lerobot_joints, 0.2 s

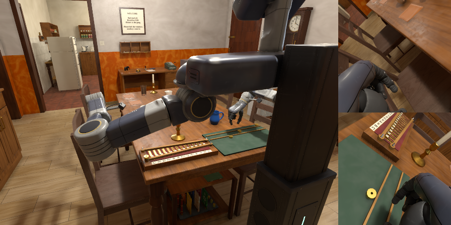R joints 52 64 -70 54 95 -90 -91, 520 -311 855, 0 1 -100, 3 100 1, 21, tips 14 22 124, 15 72 125, 7 44 74, -10 40 66, -21 39 60. L joints 85 76 -85 82 85 -57 -15, 499 470 932, 0 -1 -100, -99 15 0, 18, tips 15 -24 124, 15 -70 125, 6 -43 74, -10 -40 66, -21 -39 60. Torso joints 575. Base. Camera -413 464 1375, 88 -30 -36, -33 -94 -1
{"right_j1.pos": 51.9, "right_j2.pos": 63.7, "right_j3.pos": -70.4, "right_j4.pos": 54.0, "right_j5.pos": 94.9, "right_j6.pos": -89.5, "right_j7.pos": -90.9, "right_grip.pos": 22, "right_thumb_x.pos": 14.5, "right_thumb_y.pos": 21.9, "right_thumb_z.pos": 123.9, "right_index_x.pos": 15.3, "right_index_y.pos": 71.7, "right_index_z.pos": 124.9, "right_middle_x.pos": 6.6, "right_middle_y.pos": 43.8, "right_middle_z.pos": 73.6, "right_ring_x.pos": -9.5, "right_ring_y.pos": 39.8, "right_ring_z.pos": 66.0, "right_little_x.pos": -21.0, "right_little_y.pos": 38.6, "right_little_z.pos": 59.9, "left_j1.pos": 84.8, "left_j2.pos": 75.7, "left_j3.pos": -84.9, "left_j4.pos": 81.8, "left_j5.pos": 84.5, "left_j6.pos": -56.8, "left_j7.pos": -15.1, "left_grip.pos": 19, "left_thumb_x.pos": 15.3, "left_thumb_y.pos": -23.7, "left_thumb_z.pos": 124.3, "left_index_x.pos": 15.1, "left_index_y.pos": -70.1, "left_index_z.pos": 125.4, "left_middle_x.pos": 5.8, "left_middle_y.pos": -43.3, "left_middle_z.pos": 74.3, "left_ring_x.pos": -9.7, "left_ring_y.pos": -40.0, "left_ring_z.pos": 66.2, "left_little_x.pos": -21.1, "left_little_y.pos": -38.7, "left_little_z.pos": 59.7, "t1.pos": 575.0, "forward.pos": 0.0, "left.pos": 0.0, "turn_left.pos": 0.0}

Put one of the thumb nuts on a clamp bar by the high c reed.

{"right_j1.pos": 49.9, "right_j2.pos": 66.1, "right_j3.pos": -69.9, "right_j4.pos": 42.4, "right_j5.pos": 96.0, "right_j6.pos": -91.4, "right_j7.pos": -100.5, "right_grip.pos": 22, "right_thumb_x.pos": 14.7, "right_thumb_y.pos": 22.6, "right_thumb_z.pos": 124.0, "right_index_x.pos": 15.2, "right_index_y.pos": 71.1, "right_index_z.pos": 124.9, "right_middle_x.pos": 6.6, "right_middle_y.pos": 43.9, "right_middle_z.pos": 73.8, "right_ring_x.pos": -9.6, "right_ring_y.pos": 39.8, "right_ring_z.pos": 66.0, "right_little_x.pos": -21.2, "right_little_y.pos": 39.1, "right_little_z.pos": 59.4, "left_j1.pos": 84.8, "left_j2.pos": 75.7, "left_j3.pos": -84.9, "left_j4.pos": 81.8, "left_j5.pos": 84.6, "left_j6.pos": -56.9, "left_j7.pos": -15.1, "left_grip.pos": 19, "left_thumb_x.pos": 15.4, "left_thumb_y.pos": -23.7, "left_thumb_z.pos": 124.3, "left_index_x.pos": 15.4, "left_index_y.pos": -69.8, "left_index_z.pos": 125.4, "left_middle_x.pos": 5.7, "left_middle_y.pos": -43.5, "left_middle_z.pos": 74.6, "left_ring_x.pos": -9.8, "left_ring_y.pos": -39.9, "left_ring_z.pos": 66.1, "left_little_x.pos": -20.8, "left_little_y.pos": -38.6, "left_little_z.pos": 59.7, "t1.pos": 575.0, "forward.pos": 0.0, "left.pos": 0.0, "turn_left.pos": 0.0}
